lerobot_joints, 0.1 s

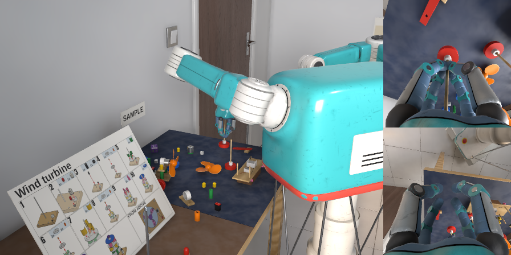R joints 90 45 -78 124 93 -83 0, 334 -102 161, -1 1 -100, -11 99 1, 22, tips 0 -18 123, 18 0 123, 0 18 123, -18 0 123. L joints 95 39 -100 86 -80 67 -81, 502 140 90, 1 3 -100, -81 -59 -3, 0, tips 0 6 123, 5 0 123, 0 -5 123, -6 0 122. Torso joints 421. Base. Camera -802 737 689, 88 -31 -37, -34 -94 -1
{"right_j1.pos": 89.6, "right_j2.pos": 45.2, "right_j3.pos": -77.6, "right_j4.pos": 123.7, "right_j5.pos": 93.1, "right_j6.pos": -83.0, "right_j7.pos": 0.0, "right_grip.pos": 18, "right_thumb_x.pos": 0.0, "right_thumb_y.pos": -17.8, "right_thumb_z.pos": 123.0, "right_index_x.pos": 18.2, "right_index_y.pos": 0.0, "right_index_z.pos": 123.4, "right_middle_x.pos": 0.0, "right_middle_y.pos": 17.8, "right_middle_z.pos": 123.1, "right_ring_x.pos": -18.1, "right_ring_y.pos": 0.0, "right_ring_z.pos": 122.9, "left_j1.pos": 95.1, "left_j2.pos": 39.0, "left_j3.pos": -100.2, "left_j4.pos": 86.1, "left_j5.pos": -79.8, "left_j6.pos": 66.9, "left_j7.pos": -81.5, "left_grip.pos": 0, "left_thumb_x.pos": 0.0, "left_thumb_y.pos": 5.8, "left_thumb_z.pos": 122.6, "left_index_x.pos": 5.0, "left_index_y.pos": 0.0, "left_index_z.pos": 122.5, "left_middle_x.pos": 0.0, "left_middle_y.pos": -5.5, "left_middle_z.pos": 122.8, "left_ring_x.pos": -6.3, "left_ring_y.pos": 0.0, "left_ring_z.pos": 122.4, "t1.pos": 420.6, "forward.pos": 0.0, "left.pos": 0.0, "turn_left.pos": 0.0}

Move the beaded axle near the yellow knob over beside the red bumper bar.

{"right_j1.pos": 89.6, "right_j2.pos": 45.2, "right_j3.pos": -77.6, "right_j4.pos": 123.7, "right_j5.pos": 93.1, "right_j6.pos": -83.0, "right_j7.pos": 0.0, "right_grip.pos": 18, "right_thumb_x.pos": 0.0, "right_thumb_y.pos": -17.7, "right_thumb_z.pos": 122.5, "right_index_x.pos": 18.2, "right_index_y.pos": 0.0, "right_index_z.pos": 123.4, "right_middle_x.pos": 0.0, "right_middle_y.pos": 17.7, "right_middle_z.pos": 123.2, "right_ring_x.pos": -18.2, "right_ring_y.pos": 0.0, "right_ring_z.pos": 122.9, "left_j1.pos": 94.7, "left_j2.pos": 36.2, "left_j3.pos": -100.1, "left_j4.pos": 86.3, "left_j5.pos": -81.6, "left_j6.pos": 66.2, "left_j7.pos": -85.0, "left_grip.pos": 0, "left_thumb_x.pos": 0.0, "left_thumb_y.pos": -10.2, "left_thumb_z.pos": 111.5, "left_index_x.pos": -17.0, "left_index_y.pos": 0.0, "left_index_z.pos": 105.2, "left_middle_x.pos": 0.0, "left_middle_y.pos": 17.9, "left_middle_z.pos": 104.7, "left_ring_x.pos": 16.0, "left_ring_y.pos": 0.0, "left_ring_z.pos": 106.1, "t1.pos": 420.6, "forward.pos": -0.2, "left.pos": 0.0, "turn_left.pos": 0.0}
